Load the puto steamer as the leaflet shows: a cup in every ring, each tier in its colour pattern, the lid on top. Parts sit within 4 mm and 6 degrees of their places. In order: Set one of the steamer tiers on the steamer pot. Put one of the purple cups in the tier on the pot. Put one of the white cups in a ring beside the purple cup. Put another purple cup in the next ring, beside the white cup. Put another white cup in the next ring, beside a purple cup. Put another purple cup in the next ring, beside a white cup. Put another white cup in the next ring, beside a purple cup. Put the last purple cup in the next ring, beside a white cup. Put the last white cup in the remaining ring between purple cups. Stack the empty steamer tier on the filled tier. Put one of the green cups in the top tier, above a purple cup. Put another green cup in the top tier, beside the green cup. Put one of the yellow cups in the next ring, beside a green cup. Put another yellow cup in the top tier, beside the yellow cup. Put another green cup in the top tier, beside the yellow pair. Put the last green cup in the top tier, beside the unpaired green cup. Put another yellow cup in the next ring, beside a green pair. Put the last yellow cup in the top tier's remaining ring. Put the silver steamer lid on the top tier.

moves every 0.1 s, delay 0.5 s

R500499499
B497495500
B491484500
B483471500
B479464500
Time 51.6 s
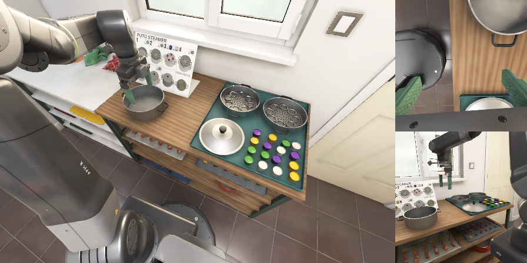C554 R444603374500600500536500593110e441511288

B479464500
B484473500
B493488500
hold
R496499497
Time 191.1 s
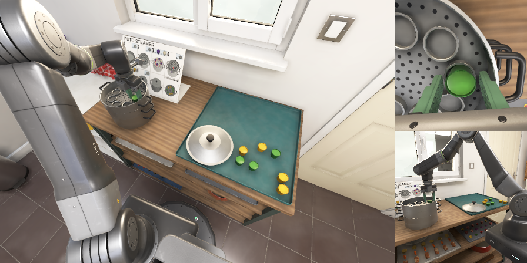C554 R424632398500600500589500455049e429528317

R506458495
R512453492500499500505
R524459486500498500500
R536472479499497500500
R544490475499495500500
R546505473500493500500
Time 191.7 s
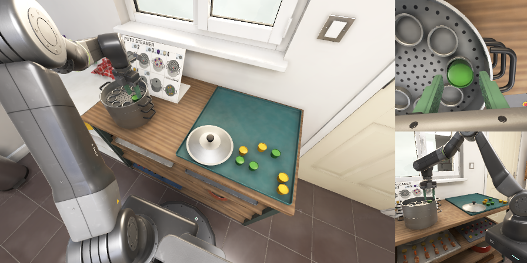C554 R424624398500600500589500455049e430526315

R546513473500493499500
R545515473500493499500
R545517473500492500500
R545517473500492500500
R545516474500493499500
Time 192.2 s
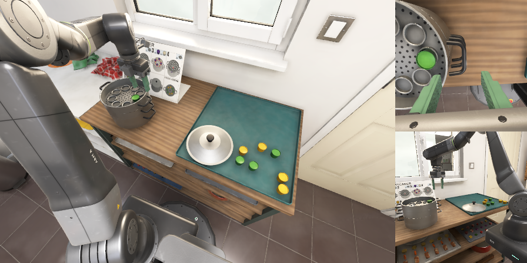C554 R439609390500600500591500459054e438517303

R545517474500493499500
R545517474500493499500
R545517474500493499500
R545517473500493500500
R545517473500493500500
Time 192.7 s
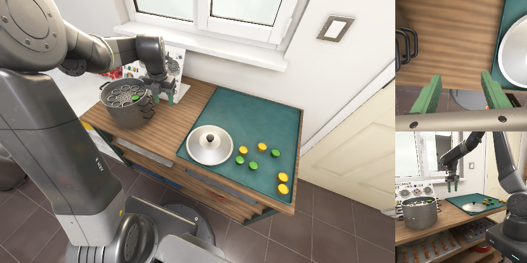C554 R464618375499600500596501473054e447514296

R545517474500493499500
R544517474499492499500
R545516474499492499500
R545517474500493499500
R544517474500493499500
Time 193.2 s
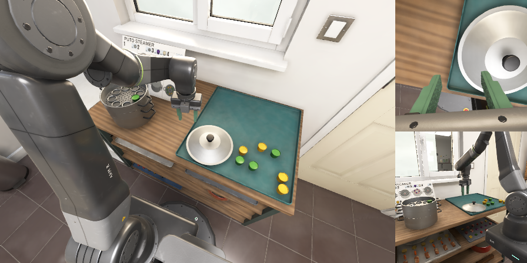C554 R489627361499600501599501487054e456514294

R544517474500493499500
R545517475500493499500
R544518475500494499500
R541518476500496499500
R536519479500498500500
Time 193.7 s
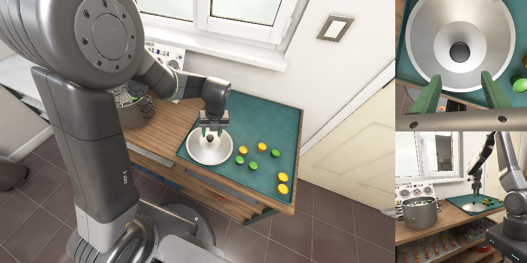C554 R517638346499600500600501503054e469516296

R526517485
R515514490
R506508495
hold
R499499500500500499500
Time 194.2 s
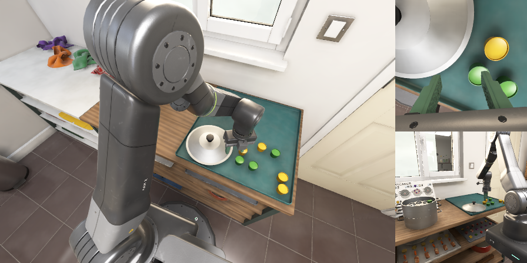C554 R541648332499600500599501513054e485522297

hold
R499501500
R499509500
R499516501
R498518501
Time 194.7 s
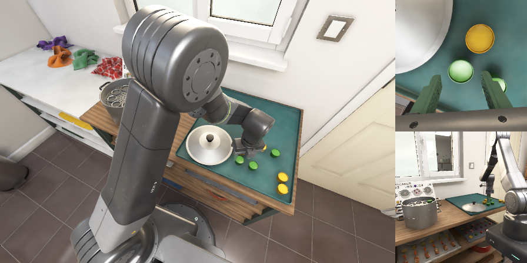C554 R547654328499600500599500514054e493527298

R499516500
R499509499
hold
hold
R499499500500499500480
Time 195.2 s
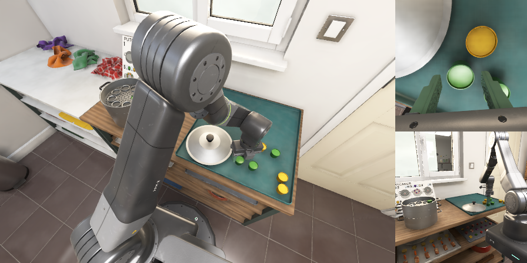C554 R547659329500600500599500514054e494528300

hold
hold
hold
hold
hold
hold
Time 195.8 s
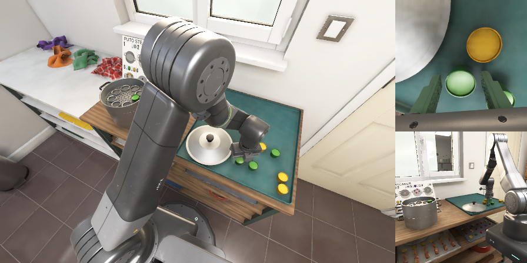C554 R547662329500600500599500514054e496531302

R499499499500500500496
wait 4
R498499500
R497499501
hold
hold
hold
R499487499
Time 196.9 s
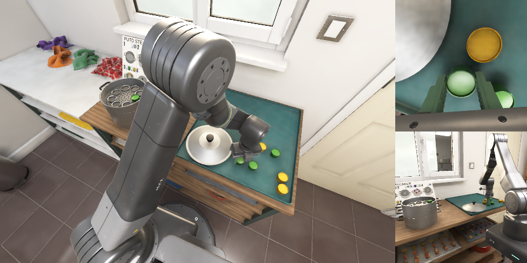C554 R547662329500600500599500514038e496531302

R498473500
R495460502
R490453505
R483452510
R475457515
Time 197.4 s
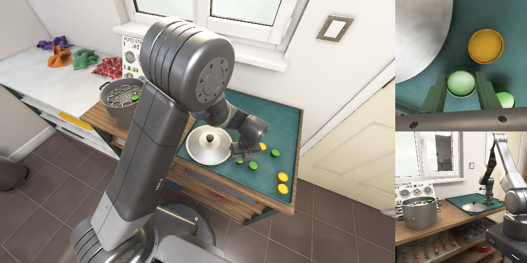C554 R547662329499600500599501514038e496531302

R468466521500499500500
R462474525500498500500
R458483527500498500500
R456489528500498500500
R455492528500498501500
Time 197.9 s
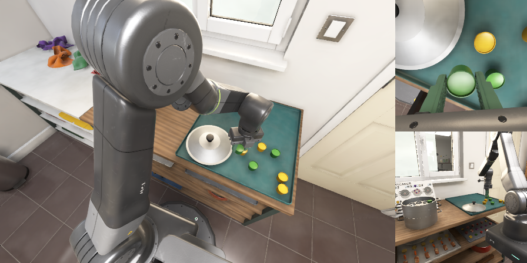C553 R542639333500600500599500514038e484521294

R455493528500498501500
R456493529501498500500
R456492529501498500500
R456492529500498500500
R455493529500498501500
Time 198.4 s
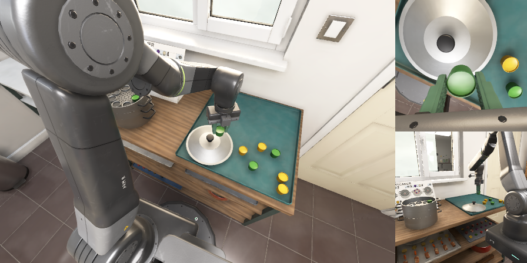C554 R520628347501600500598499518038e470515292

R455493529500498501500
R456493528501498500500
R456493528501498500500
R456493528500498501500
R456493529500498501500
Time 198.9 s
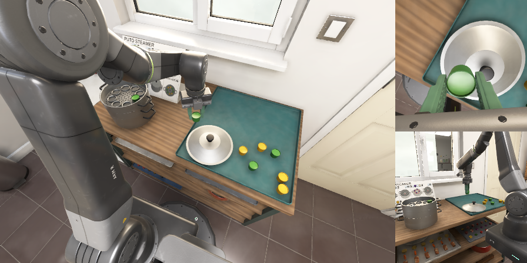C554 R496624363501600499598499521038e459514295

R456493529500498500500
R456493528500498500500
R456492528501498501500
R457493528501498501500
R457493528500498500500
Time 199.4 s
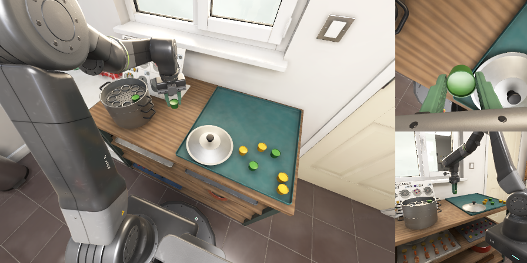C554 R472620380500600500597500525038e450516301

R456494529500498500500
R456496528
R460500526501499501500
R465505523
R475511516500499500500
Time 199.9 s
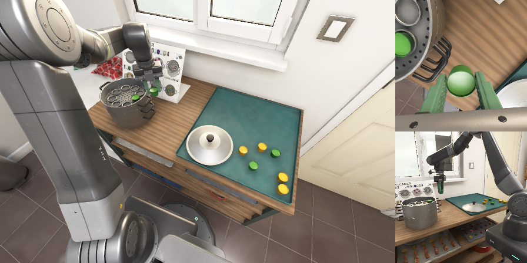C554 R448617396500600500596500529038e441521310

R486513508
R495508502
hold
hold
hold
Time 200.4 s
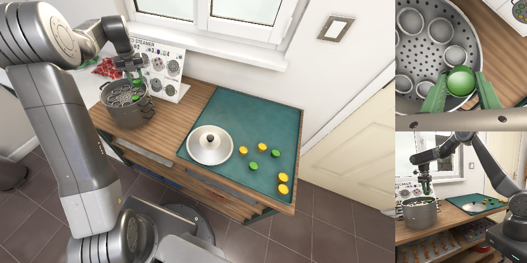C554 R427616409500600500595500530038e431530321

R501499499
hold
R502499499
R502499498
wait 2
R501511499
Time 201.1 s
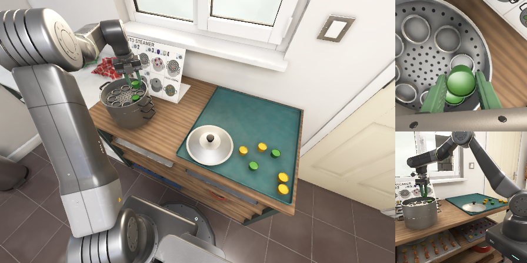C554 R424620412500600500595500531038e429533323

R502523499
R502525499
R501520499
R500512498
R500505498501500500511
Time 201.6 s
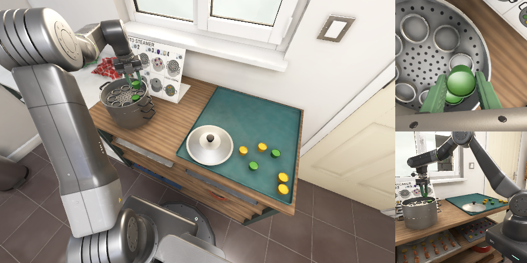C554 R424621412500600500595500531038e429533323

hold
hold
hold
hold
hold
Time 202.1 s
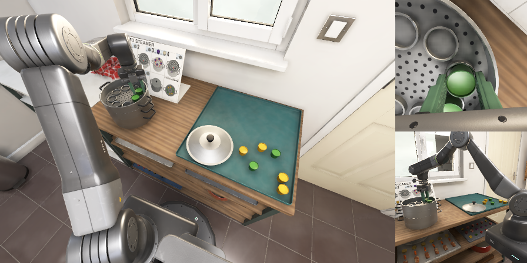C554 R425632411500600500595500531038e428536326

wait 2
R500487499
R502473498
R507461495
R514457491500500500505
R526464485
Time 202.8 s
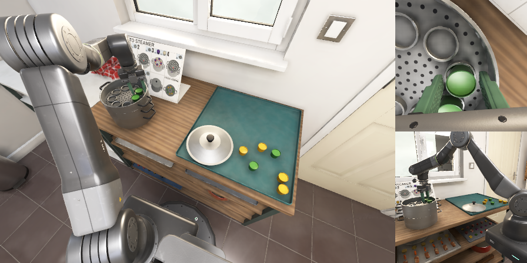C554 R425632411500600500595499531049e428536326

R537477479
R543492476
R545504475
R545511474
R544512474
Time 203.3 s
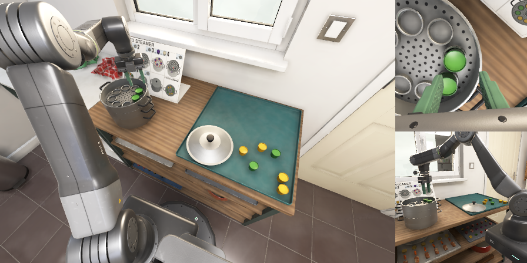C554 R429615409500600501595499531049e431530321

R543512475
R544513475
R544513475
R544514475
R544513475
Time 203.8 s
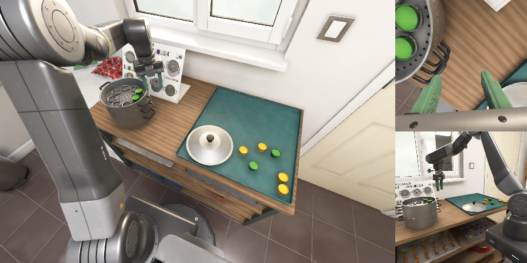C554 R453615396500600501595500531054e441522311

R544513475500500500500
R543513475
R543513475
R543513475
R544514475
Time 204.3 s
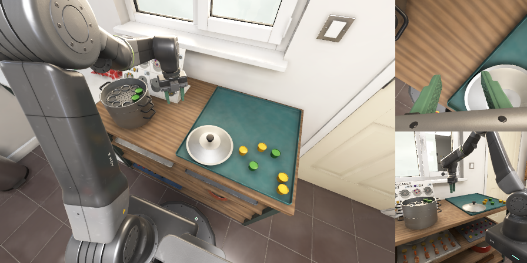C554 R477622383500600501595500531054e451519306

R544513475
R543513475
R543513475
R543514476
R543513476
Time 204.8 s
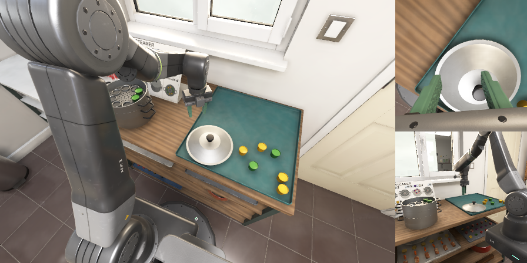C554 R502630369500600501595500531054e462519303

R543513475
R543515475
R541517476
R537519479
R531521482
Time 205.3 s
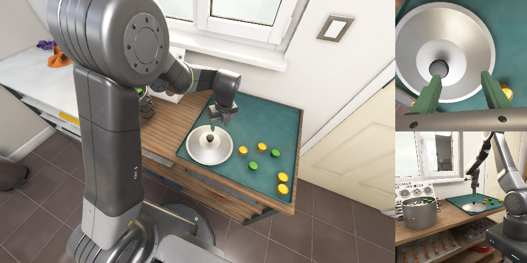C554 R526638356500600501595500531054e474521303

R520520488
R510517494
R503510497
hold
hold
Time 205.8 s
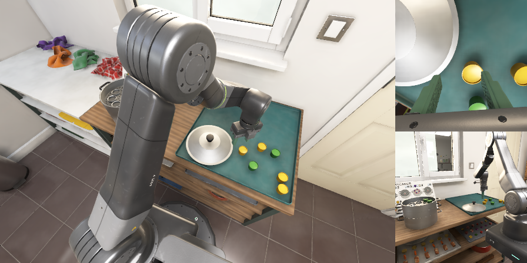C554 R549648343499600500595500531054e489528303

hold
hold
hold
R498499500
R497499500
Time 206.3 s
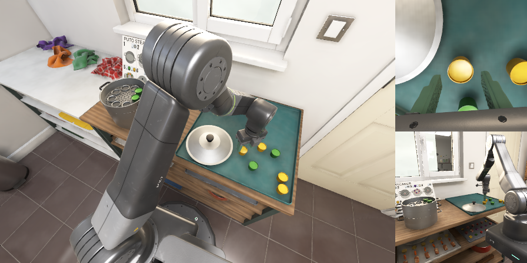C554 R554654341500600500595500531054e496532305

R497499500
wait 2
R500509500
R500518501
R500519500
R499515500
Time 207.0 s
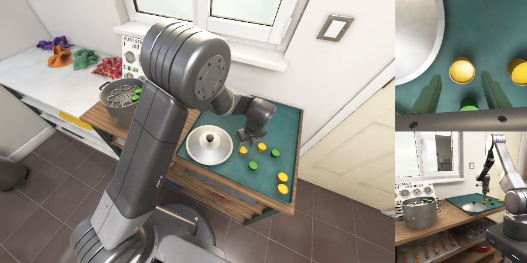C554 R553654341500600500595500531054e495532305

R499508499
hold
hold
R499499500500500500480
hold
hold
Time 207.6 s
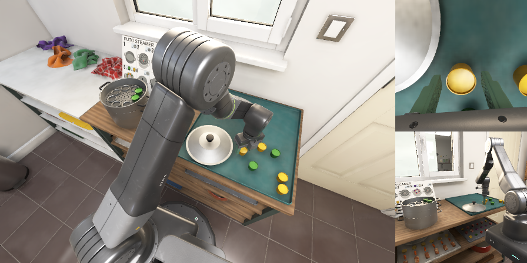C554 R553662341500600500595500531054e498536308

hold
hold
hold
R499499499500500500495
hold
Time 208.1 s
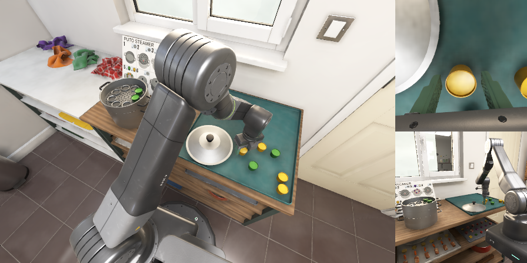C554 R553662341500600500595500531045e498536308

hold
R498486500
R497471501
R493458503
R486452507
R476454513500498500500
R466462519500496500500
R459473523499494500500
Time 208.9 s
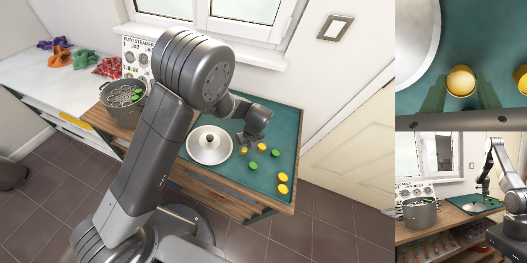C554 R553660341500600500595500531038e497535307

R455481525500492500500
R453487527500491501500
R452490527500491501500
R451491527500491500500
R451491527501491500500
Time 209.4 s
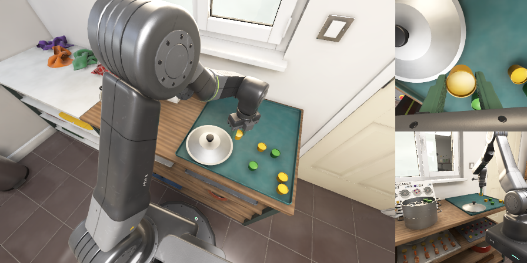C554 R541636349500600500594499535038e484524301

R452491527501491501500
R453491527500492501500
R452492527500492500500
R451492527500491500500
R452491527500491500500
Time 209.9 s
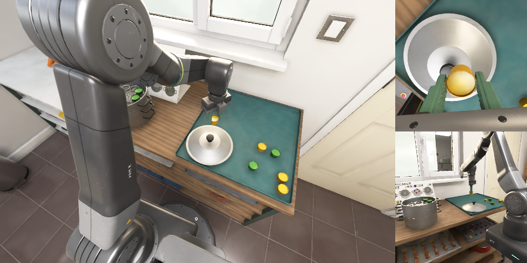C554 R515629364501600500586500551038e470519302

R453491526500491501500
R452491527501491501500
R452492527501491500500
R452492527500492500500
R453491526500492501500
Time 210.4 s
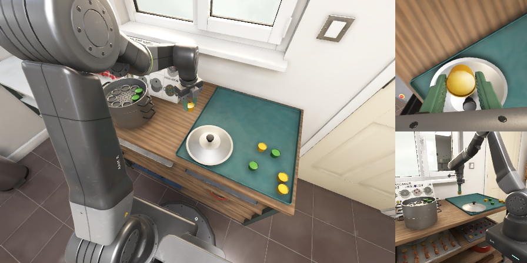C554 R489625379501600499577500564038e458519305

R453491526500491501500
R453491527501491500500
R452492527501491500500
R452492527500491501500
R453492526500492501500
